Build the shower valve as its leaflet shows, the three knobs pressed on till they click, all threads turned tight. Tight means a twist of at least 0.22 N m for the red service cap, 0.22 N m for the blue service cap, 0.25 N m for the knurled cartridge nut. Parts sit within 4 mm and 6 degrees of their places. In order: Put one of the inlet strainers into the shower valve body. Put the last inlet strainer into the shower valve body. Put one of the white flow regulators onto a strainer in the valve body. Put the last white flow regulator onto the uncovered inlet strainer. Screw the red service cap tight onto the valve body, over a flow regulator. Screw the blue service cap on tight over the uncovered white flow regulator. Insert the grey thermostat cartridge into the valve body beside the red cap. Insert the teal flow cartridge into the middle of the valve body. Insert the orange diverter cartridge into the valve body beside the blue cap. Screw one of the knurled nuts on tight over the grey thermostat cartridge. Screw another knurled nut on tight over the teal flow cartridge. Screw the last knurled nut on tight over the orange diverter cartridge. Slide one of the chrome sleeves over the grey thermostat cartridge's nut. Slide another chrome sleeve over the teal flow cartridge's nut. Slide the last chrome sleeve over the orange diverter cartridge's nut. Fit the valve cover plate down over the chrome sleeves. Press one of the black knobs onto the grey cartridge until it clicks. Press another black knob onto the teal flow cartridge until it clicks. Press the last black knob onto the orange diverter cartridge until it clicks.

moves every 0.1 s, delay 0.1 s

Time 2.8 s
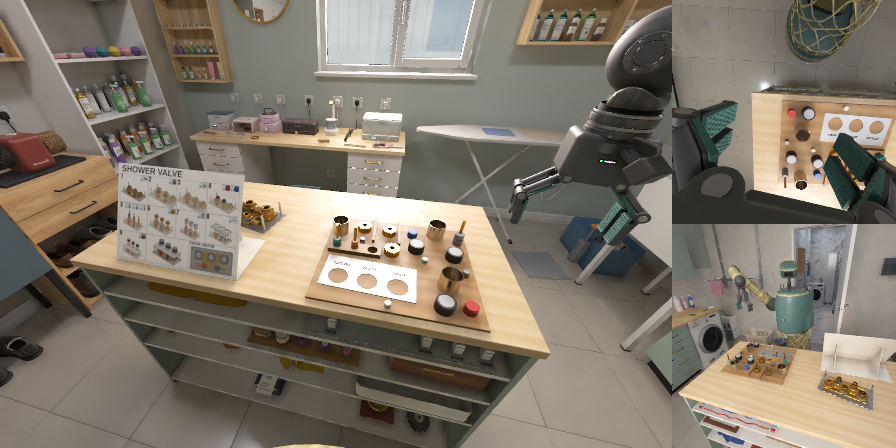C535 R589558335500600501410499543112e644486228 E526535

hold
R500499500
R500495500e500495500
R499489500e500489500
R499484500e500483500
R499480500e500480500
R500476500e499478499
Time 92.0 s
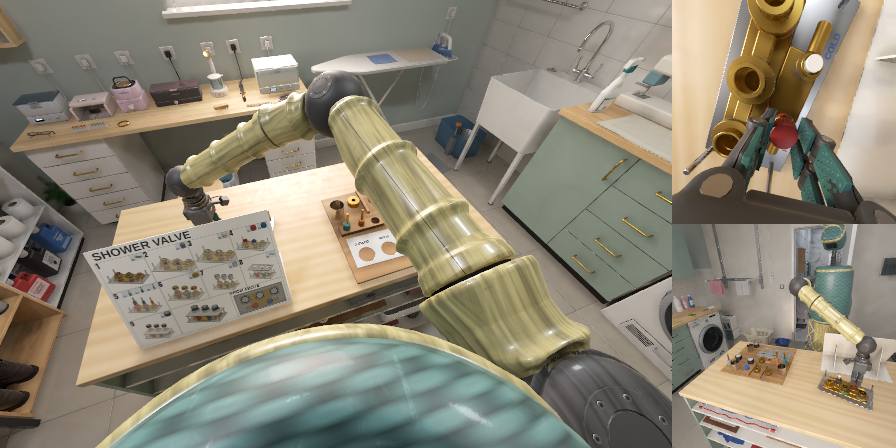C550 R395672380500600499510499400030e500555369 E484550

R500498501502552500500e491484493
R500498501502552499500
R500498501502552499500e486483490
R500498501502553499500
R500498501502553499500e486483489
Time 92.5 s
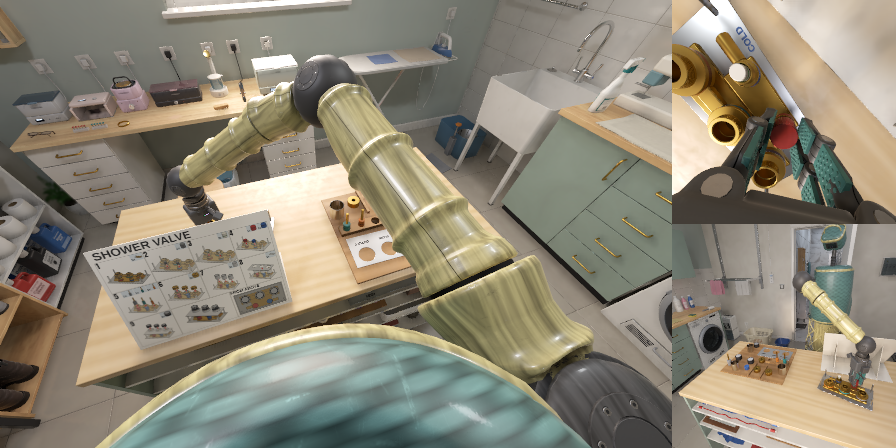C550 R395672381499600498423498436030e496548366 E484550

R500498501502552498500
R500497501502552498500e483483486
R500497501501552498500
R500497501501553498500
R500497502501553498500e481484483
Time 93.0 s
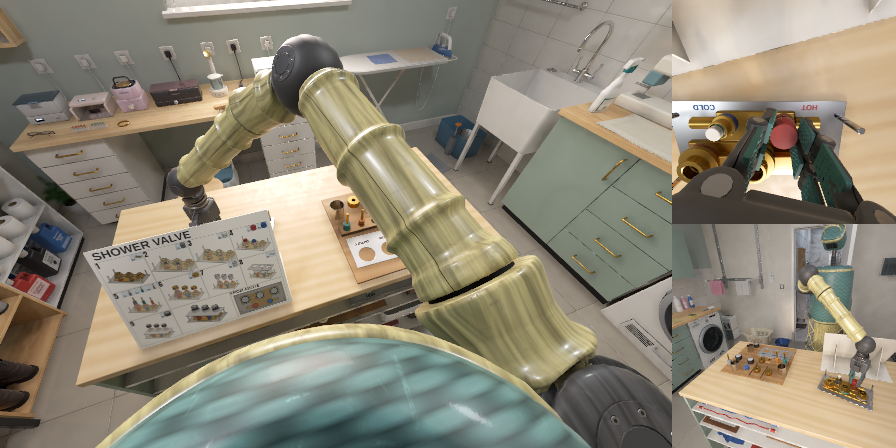C550 R395672380499600499404499528030e489540360 E484550

R500497502501552499500
R500497502501552499500e481485482
R500496502501552499500
R500496502501551499500e481487481
R500496502501535499500
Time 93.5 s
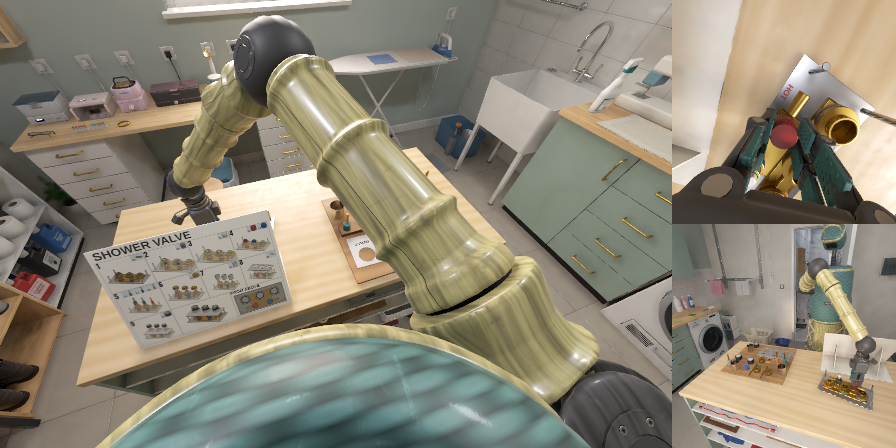C550 R395673380499600499469500595030e479533351 E484550

R500496502501515499500
hold
hold
R500496502500499499511
hold
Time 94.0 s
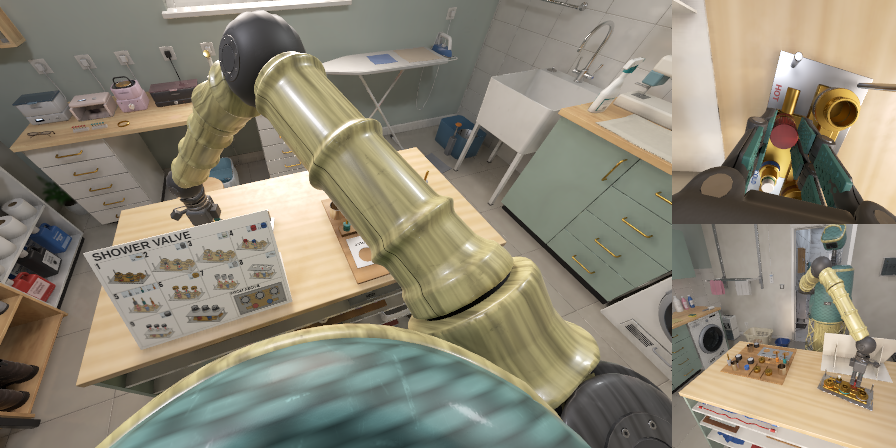C550 R395673380499600499491501600030e476531347 E484550

hold
hold
R500500499501498500500
R500500500500481500500
R501500500500460500500e515509515
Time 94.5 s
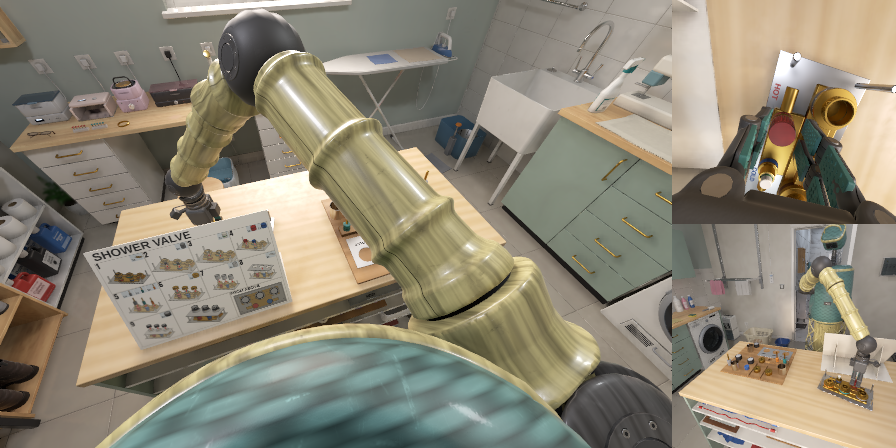C550 R395672381500600500486500599041e476531347 E484550

R501501500499448500500
R501501499499445500500e519515519
R500500499500444500500
R500500499500445499500e518516517
R499500500499445499500
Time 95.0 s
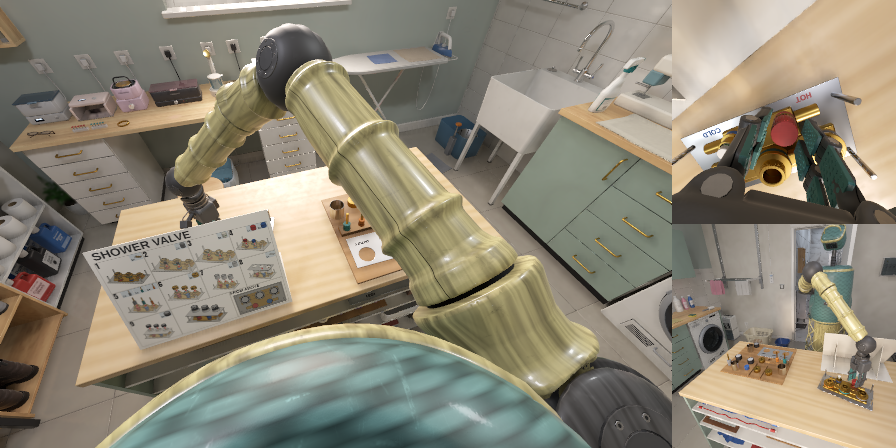C550 R395671381500600500410500544041e485536356 E484550

R500501500499445500500
R500501500499445500500e515517513
R500500499499445500500
R500500499499445500500e514516511
R500500500500445500500
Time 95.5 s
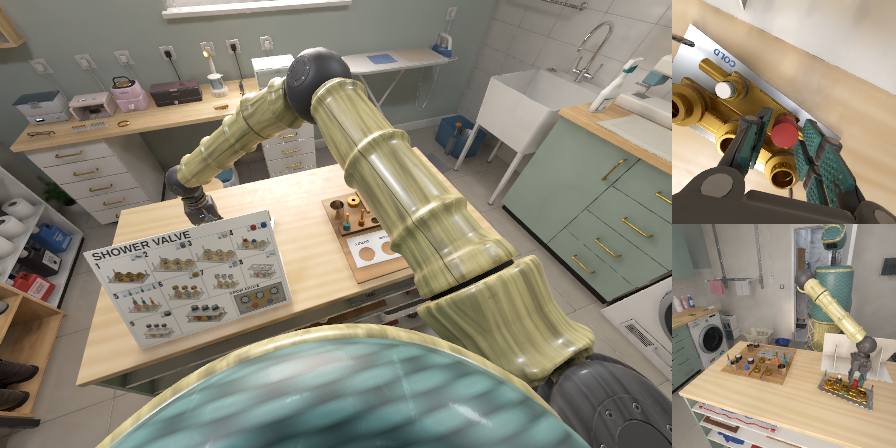C550 R395671381500600499416500446041e493545364 E484550

R500501500500445500500e511516509
R500500499499446500500
R500500500499447500500e510514507
R500500500500448500500e508513506
R500500499500448500500
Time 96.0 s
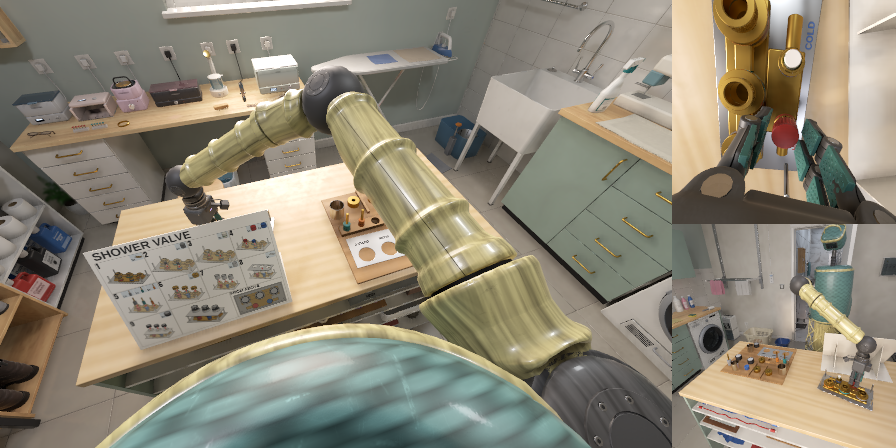C550 R395671381500600500500500400041e499553368 E484550

R500500499500447500500e506512505
R500500500500447500500
R500501499499447499500e506514504
R500500499499447499500
R500500500499448500500e506512504
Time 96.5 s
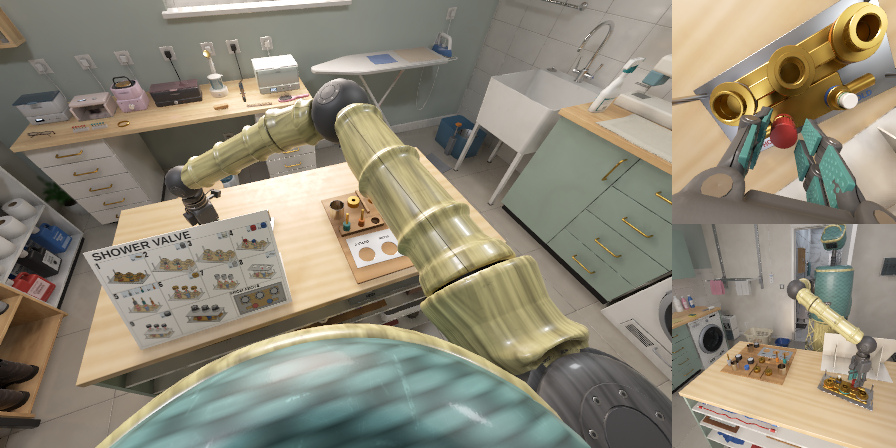C550 R395672381500600500583500445041e502559371 E484550

R500500500499448500500
R500501499500447500500e506511503
R499500500500447500500
R500500500499448500500e504508502
R500499499499453500500
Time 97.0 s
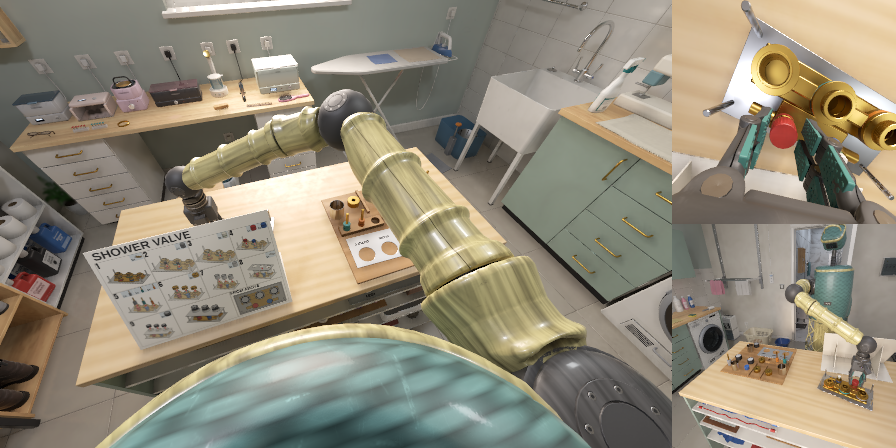C550 R395671381500600500592500539041e505565372 E484550

R500500499500471500500
R500499500500490500500e501504501
R500500500
R500500500500500500482
R500500500
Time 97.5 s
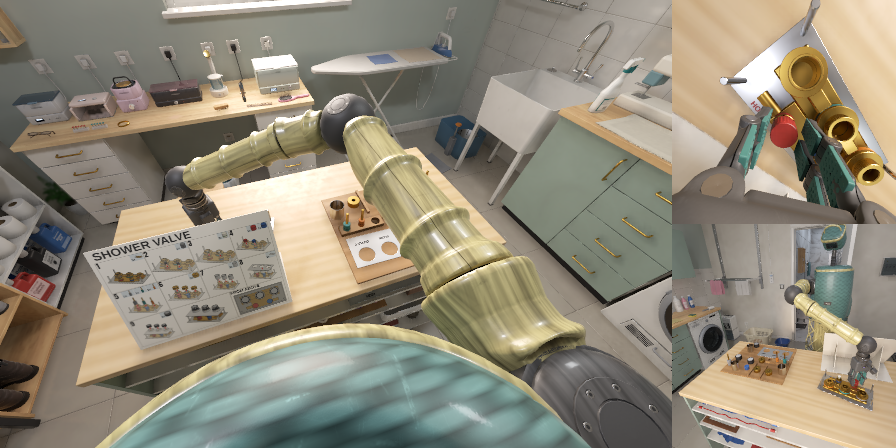C550 R395672381500600500573500568042e506567373 E484550

hold
hold
R500500500500506500500
R500500500500524500500
R500500500501542500490e498495499
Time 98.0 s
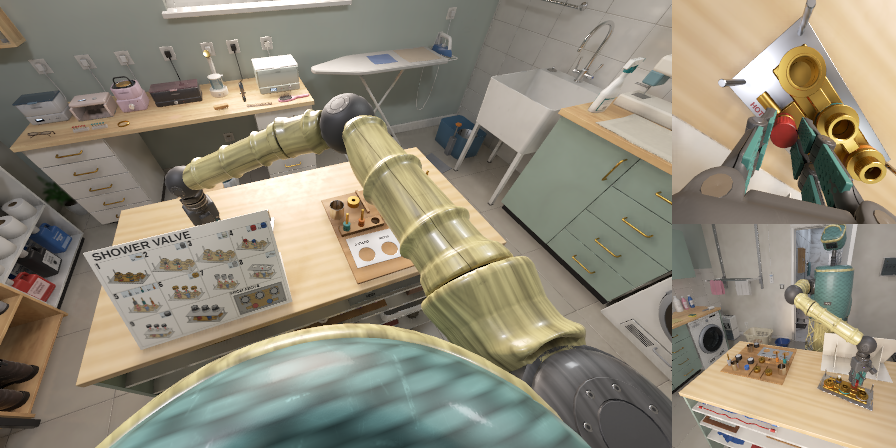C550 R395672381500600500578500563031e506567373 E484550

R500500500501551500500
R500500500501553500500
R500500500501552500500e495490497
R500500500501552500500
R500499501501552500500e495490497
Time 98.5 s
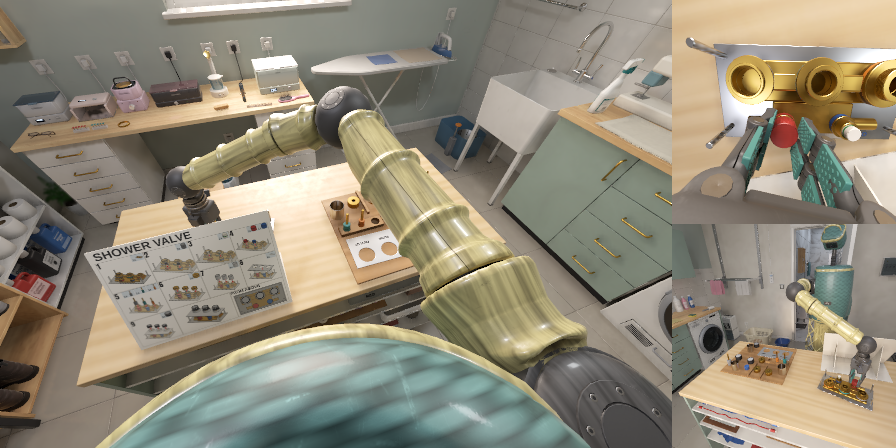C550 R395672381500600499597500474030e504563372 E484550

R500499501502553500500e495490497
R500499501502552500500
R501499501502552500500e493488496
R501499501502553500500
R501499501501553500500e491487495
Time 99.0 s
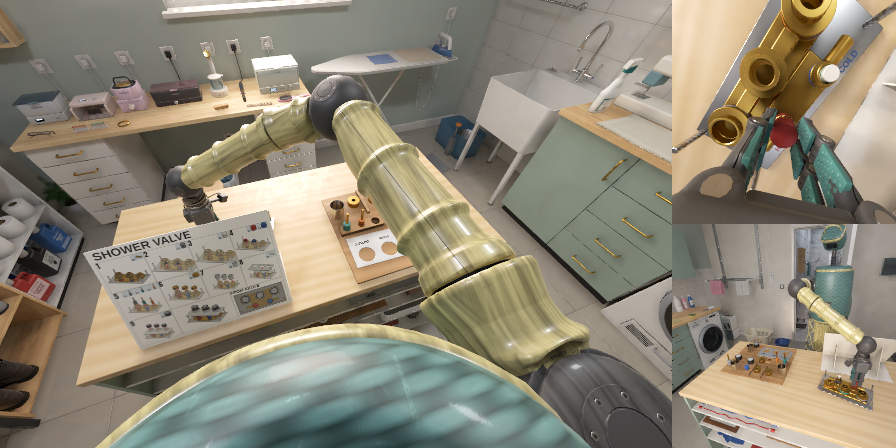C550 R395672381500600499533499406030e502557370 E484550

R500499501502552499500
R501499501502552499500e490485493
R501499501502552499500
R501498501502552499500e489485492
R501498501502552499500
